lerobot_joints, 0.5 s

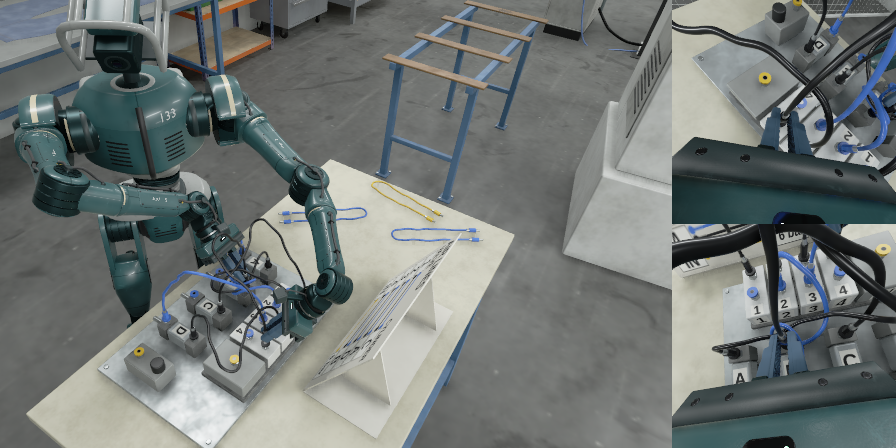R joints 100 -8 -120 107 41 -57 104, 384 157 104, 54 40 -74, 60 -80 0, 11. L joints 74 26 -74 40 116 -89 -97, 579 166 111, -20 -64 -74, -96 29 1, 12. Torso joints 451. Base. Camera 1238 5 1038, -68 32 -66, 37 93 6
{"right_j1.pos": 100.0, "right_j2.pos": -8.0, "right_j3.pos": -119.5, "right_j4.pos": 107.3, "right_j5.pos": 40.8, "right_j6.pos": -57.5, "right_j7.pos": 104.1, "right_grip.pos": 10, "left_j1.pos": 73.7, "left_j2.pos": 25.9, "left_j3.pos": -74.3, "left_j4.pos": 40.0, "left_j5.pos": 116.5, "left_j6.pos": -88.9, "left_j7.pos": -96.5, "left_grip.pos": 11, "t1.pos": 450.9, "forward.pos": 0.0, "left.pos": 0.0, "turn_left.pos": 0.0}

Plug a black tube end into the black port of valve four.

{"right_j1.pos": 98.6, "right_j2.pos": -8.3, "right_j3.pos": -120.3, "right_j4.pos": 106.2, "right_j5.pos": 40.6, "right_j6.pos": -56.7, "right_j7.pos": 103.7, "right_grip.pos": 0, "left_j1.pos": 73.1, "left_j2.pos": 25.0, "left_j3.pos": -74.1, "left_j4.pos": 38.0, "left_j5.pos": 116.1, "left_j6.pos": -88.8, "left_j7.pos": -97.9, "left_grip.pos": 0, "t1.pos": 450.3, "forward.pos": 0.0, "left.pos": 0.0, "turn_left.pos": 0.0}
